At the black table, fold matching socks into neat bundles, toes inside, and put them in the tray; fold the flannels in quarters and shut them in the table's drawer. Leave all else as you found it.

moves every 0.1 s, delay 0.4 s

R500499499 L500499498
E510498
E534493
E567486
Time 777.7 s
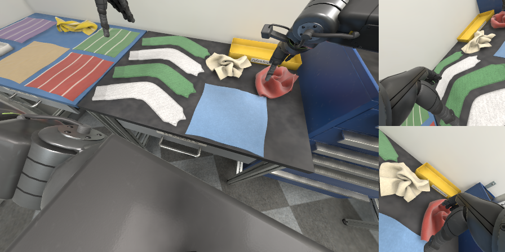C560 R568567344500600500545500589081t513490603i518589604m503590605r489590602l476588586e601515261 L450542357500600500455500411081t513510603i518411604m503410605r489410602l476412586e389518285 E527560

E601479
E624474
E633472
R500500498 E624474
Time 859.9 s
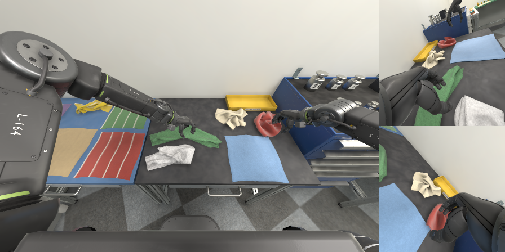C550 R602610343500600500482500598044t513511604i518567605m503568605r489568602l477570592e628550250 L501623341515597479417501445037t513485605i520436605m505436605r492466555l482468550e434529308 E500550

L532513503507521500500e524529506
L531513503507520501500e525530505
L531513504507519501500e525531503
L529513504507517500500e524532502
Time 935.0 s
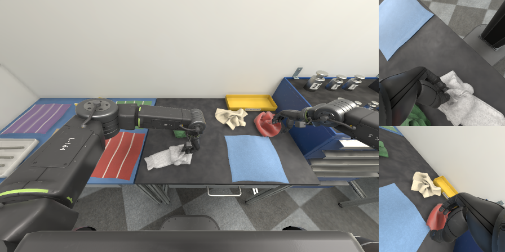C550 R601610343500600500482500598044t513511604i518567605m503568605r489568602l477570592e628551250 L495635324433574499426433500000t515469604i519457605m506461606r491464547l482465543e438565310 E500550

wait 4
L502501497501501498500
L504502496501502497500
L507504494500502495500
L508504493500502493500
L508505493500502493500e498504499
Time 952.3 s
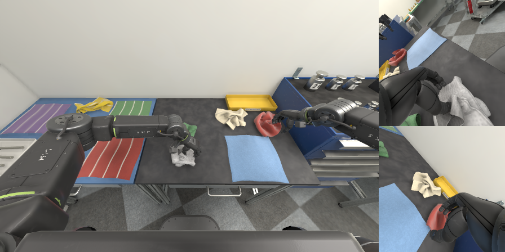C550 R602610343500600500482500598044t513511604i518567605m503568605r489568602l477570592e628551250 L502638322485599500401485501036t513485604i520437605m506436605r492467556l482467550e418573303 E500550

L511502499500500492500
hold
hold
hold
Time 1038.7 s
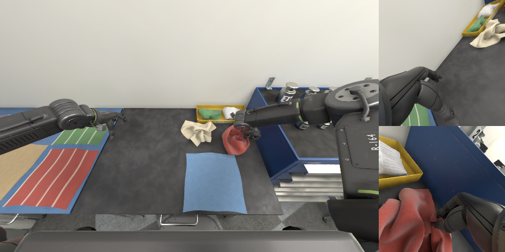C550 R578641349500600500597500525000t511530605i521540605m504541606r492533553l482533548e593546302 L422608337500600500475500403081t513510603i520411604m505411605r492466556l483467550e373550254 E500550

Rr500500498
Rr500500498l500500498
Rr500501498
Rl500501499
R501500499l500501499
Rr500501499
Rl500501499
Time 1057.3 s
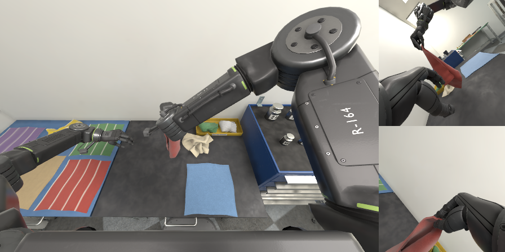C550 R476596342490593536476462589000t514530605i522540605m506540605r491536547l482535543e549521306 L421638334550587505414550490045t513490605i520433605m505432605r492466555l482467550e384575270 E500550

R501499499500504500500 L503499495493486501500t500499500i500501500m500501500r499500500e492501482
R501499499500504500500 L503499495493485500500t500494499i500503500m500503500r500500499e493502482
R501499499500504500500 L504499495493484500500t499501500i500499500m500499500r500500501e493501481
R501499498500504500500 L504500494493483501500i500499500m500499500e492497481
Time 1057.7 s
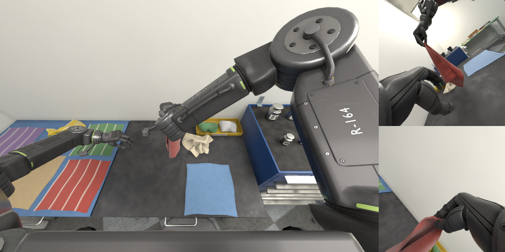C550 R476596342491593536478463590000t514530605i522540605m506540605r491536547l482535543e548521307 L421638334548587506415549478039t513487605i520436605m505435605r492466555l482467550e381574265 E500550

R501499498500505500500 L505500494493483501500e493497482
R501499498500505500500 L505500495492482501500e493496482
R501499499500505500500 L506499495492481501500t500501500e494496483
R501499499500505500500 L506500495491480501500e494495484
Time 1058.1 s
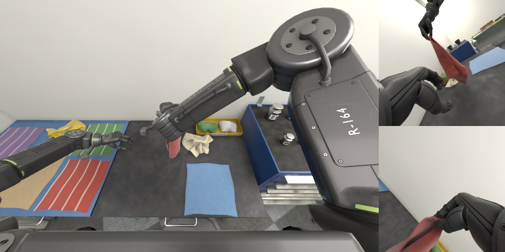C550 R476596342493593537483463591000t514530605i522540605m506540605r491536547l482535543e547521307 L422639332546588507422545457036t512485604i520436605m505436605r492466556l482467550e379574258 E500550

R501499499500505500500e497508503 L507500494491480501500e495494485
R501499499501505500500e499512504 L507500495491479500500e496493487
R501500499501505500500 L508500495491479500500
R501500499501506500500e498512504 L508500496491478499500
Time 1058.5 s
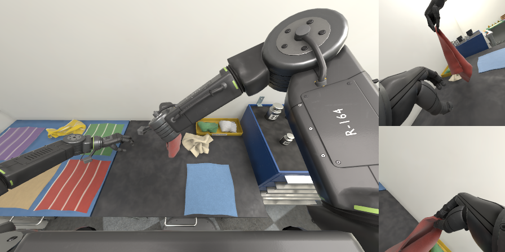C550 R476595342495593537488463592000t513530605i522540605m506540605r491536547l482535543e545522306 L424639331544590508433539437037t512485604i520436605m505436605r492466556l482467550e377572253 E500550

R501500499500506500500 L508501495491479497500
R501499499500506500500 L508501495492479494500e498498492
R501499499500506500500e490497498 L508501495493478492500e499502491
R501499498500506500500e487493496 L509501495493478491500e500504491
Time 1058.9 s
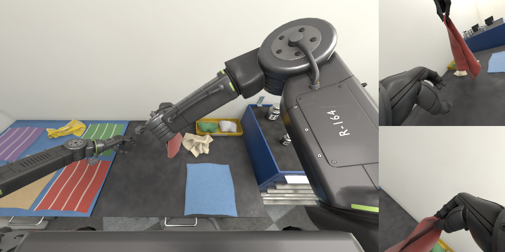C550 R476596343497593538493462592000t513530605i522540605m506540605r491536547l482535543e545525308 L425639330542590509448532421037t512486604i520436605m505436605r492466556l482467550e375569249 E500550

R501499498500506500500e485490494 L510501495494478490500
R501499498500506500500e486491494 L511501495494478490500
R501499499500506500500e486492494 L513502495494478490500
R501499499500506500500e486493494 L513501496494479490500
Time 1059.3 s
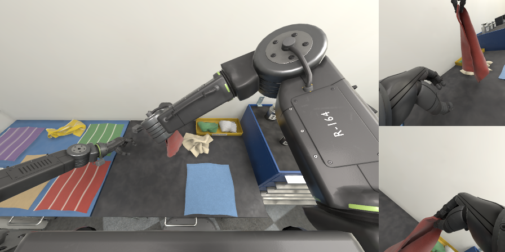C550 R476596343500593537500463593000t513530605i522540605m506540605r491536547l482535543e542525307 L428640329547587512474527407037t512486604i520436605m505436605r492466556l482467550e374569246 E500550

R501499499500506500500 L514502496493479490500
R501499499500506500500e487494494 L514503496493479490500
R500499499500505500500 L514503496493479490500
R501499499500505500500e487494494 L514503497494479491500
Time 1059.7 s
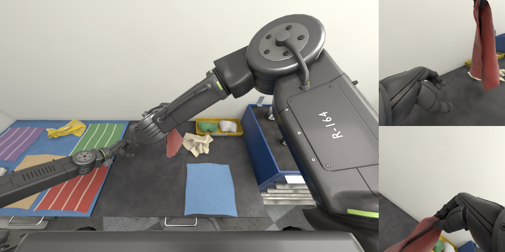C550 R476596343503593537507463593000t513530605i522540605m506540605r491536547l482535543e538522306 L432640328553583519501522402037t512486604i520436605m505436605r492466556l482467550e374568246 E500550

R501499499500505500500e487495494 L515503497494480491500
R501499498500505500500e487495494 L516503497497481491500
R501499498500505500500e489497495 L516504498500481490500
R501499499501505500500e489497495 L517503498502482490500
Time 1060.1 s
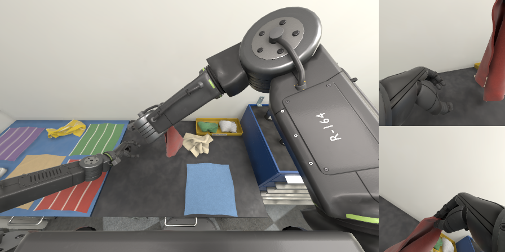C550 R476596343505593537512463592000t513530605i522540605m506540605r491536547l482535543e534521304 L436641328557578525523514404037t512486604i520436605m505436605r492466556l482467550e375570247 E500550

R501499499501505500500 L517504499503482491500
R501499499500505500500e490498495 L519504500503483491500
R501499498500505500500e491498495 L519504501503484492500
R501499499500504500500e491498495 L519504501503484492500
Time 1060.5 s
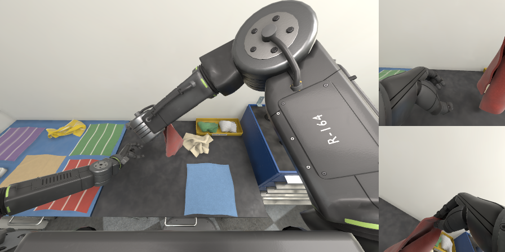C550 R476596343507593537517463591000t513530605i522540605m506540605r491536547l482535543e531519302 L441643328559572537547508412037t512486604i520436605m505436605r492466556l482467550e377576248 E500550

R501499499500504500500e492498496 L518504501502485493500
R501499499500504500500e492499497 L517504501502486493500
Re493499497 L517504502502487493500
R501499499500503500500 L516504502502488494500
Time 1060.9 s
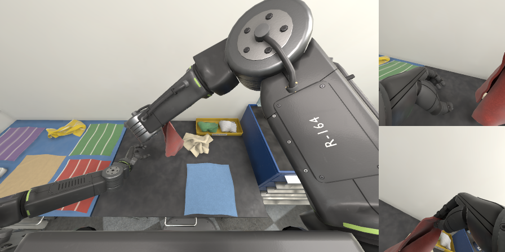C550 R476595343509593536522462590000t513530605i522540605m506540605r491536547l482535543e528518300 L447644329557565550563505422037t512486604i520436605m505436605r492466556l482467550e381585250 E500550

R501500499500503500500 L515503502502489494500
L511502501
L507500500501496498500
R501499498 L503500499
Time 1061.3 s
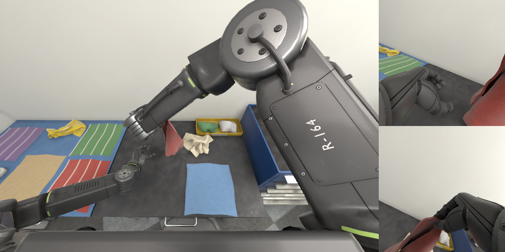C550 R476596343511593536525463589000t513530605i522540605m506540605r491536547l482535543e526517299 L452645330554559560574501432037t512486604i520436605m505436605r492466556l482467550e386593251 E500550

hold
hold
hold
hold
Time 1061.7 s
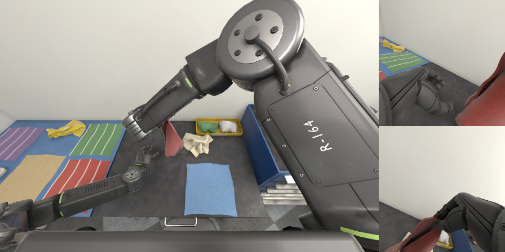C550 R476596343511593536527463589000t513530605i522540605m506540605r491536547l482535543e525518299 L454646330552557563577500436037t512486604i520436605m505436605r492466556l482467550e389597252 E500550

hold
R502499499 L502499499
hold
hold
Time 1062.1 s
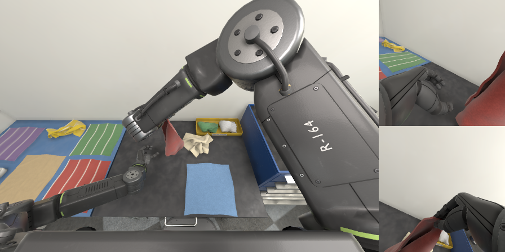C550 R476596343511593536527463589000t513530605i522540605m506540605r491536547l482535543e525518299 L454646330552557563577500436037t512486604i520436605m505436605r492466556l482467550e389597252 E500550

L502499499
hold
hold
hold
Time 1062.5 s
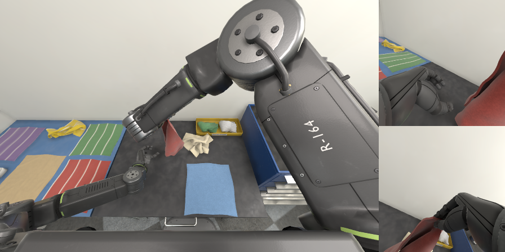C550 R476596343511593536527463589000t513530605i522540605m506540605r491536547l482535543e525518299 L454646330552557563577500436037t512486604i520436605m505436605r492466556l482467550e389598252 E500550

hold
hold
hold
hold
L503500502
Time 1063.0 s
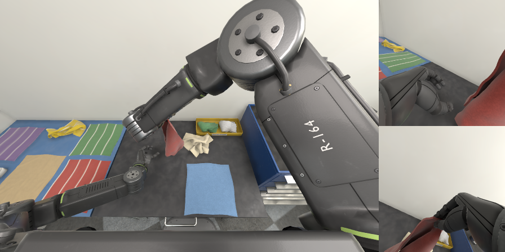C550 R476596343511593536527463589000t513530605i522540605m506540605r491536547l482535543e525518299 L454646330552557563577500436037t512486604i520436605m505436605r492466556l482467550e389598252 E500550

L506501504
L509502507
L511502508
L512502509
L513502510
L515503509
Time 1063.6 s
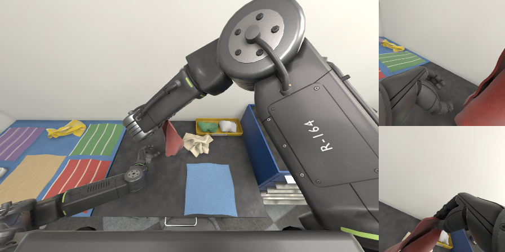C550 R476596343511593536527463589000t513530605i522540605m506540605r491536547l482535543e525518299 L456646332552557563577500436037t512486604i520436605m505436605r492466556l482467550e391599253 E500550

L517503509
L519503508
L520502508
L518502508
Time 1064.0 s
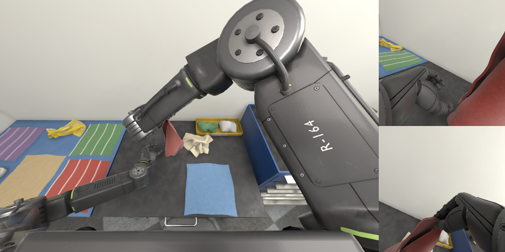C550 R476596343511593536527463589000t513530605i522540605m506540605r491536547l482535543e525518299 L460647335552557563577500436037t512486604i520436605m505436605r492466556l482467550e394602255 E500550

L516502509
L513502512
L510502514
L506501515
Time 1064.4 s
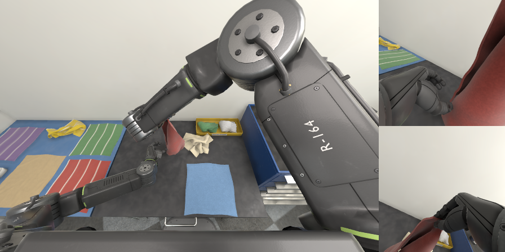C550 R476596343511593536527463589000t513530605i522540605m506540605r491536547l482535543e525518299 L465648338552557563577500436037t512486604i520436605m505436605r492466556l482467550e399606258 E500550

L504501514
L502500513
L501500511
hold
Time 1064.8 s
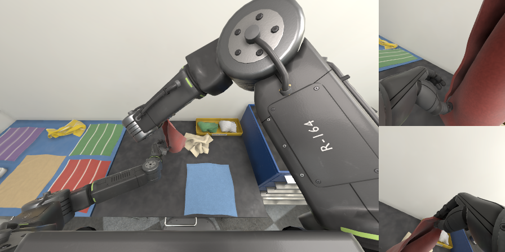C550 R476596343511593536527463589000t513530605i522540605m506540605r491536547l482535543e525518299 L469649343552557563577500436037t512486604i520436605m505436605r492466556l482467550e403608261 E500550

L501499503
hold
hold
hold
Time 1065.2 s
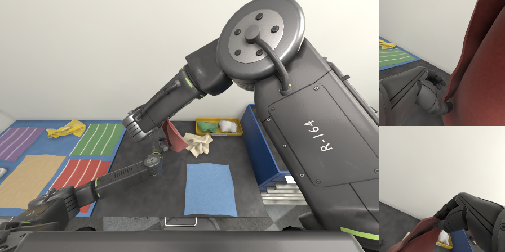C550 R476596342511593536527463589000t513530605i522540605m506540605r491536547l482535543e525518299 L469650347552557563577500436037t512486604i520436605m505436605r492466556l482467550e404608263 E500550

hold
hold
hold
hold
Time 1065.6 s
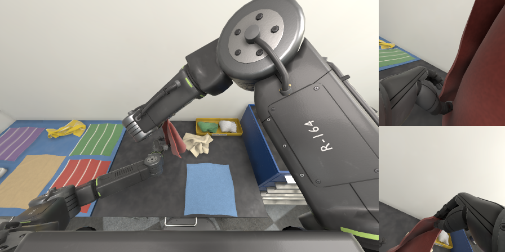C550 R476596342511593536527463589000t513530605i522540605m506540605r491536547l482535543e525518299 L469650347552557563577500436037t512486604i520436605m505436605r492466556l482467550e404608263 E500550

hold
hold
hold
hold
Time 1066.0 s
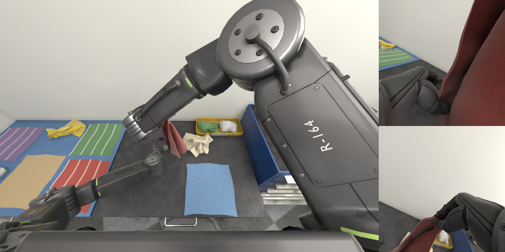C550 R476596342511593536527463589000t513530605i522540605m506540605r491536547l482535543e525518299 L469650347552557563577500436037t512486604i520436605m505436605r492466556l482467550e404608263 E500550

hold
hold
hold
hold
